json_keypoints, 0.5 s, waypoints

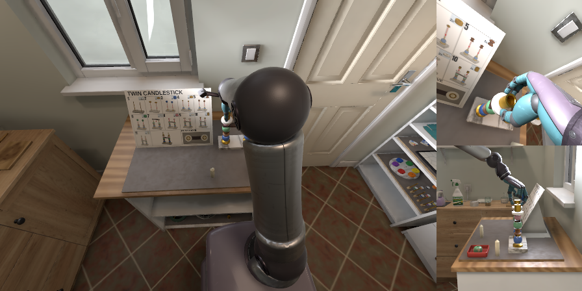R 610 65 223, -1 0 -100, 98 -22 -1, 34, tips 15 22 124, 23 72 125, 6 71 125, -10 40 62, -21 39 56. Base. Head -4 52. Camera 17 149 753, 62 -4 -78, -7 -100 0
{"arm": {"points": [611.0, 65.5, 343.3, 583.3, 71.0, 223.6, 635.9, 59.1, 223.0], "thumb": [14.6, 22.3, 123.9], "index": [23.4, 71.6, 125.5], "middle": [5.8, 70.9, 124.8], "ring": [-9.8, 40.2, 61.7], "little": [-21.4, 38.9, 55.5]}, "base": [0.0, 0.0, 0.000], "head": [-0.071, 0.901]}

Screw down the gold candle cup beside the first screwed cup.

{"arm": {"points": [611.7, 65.5, 345.7, 587.6, 50.8, 225.9, 634.4, 79.1, 225.5], "thumb": [14.0, 22.5, 123.8], "index": [23.4, 71.1, 125.5], "middle": [6.6, 71.9, 125.6], "ring": [-9.8, 40.2, 64.8], "little": [-20.6, 39.1, 59.1]}, "base": [-0.2, 0.2, 0.000]}
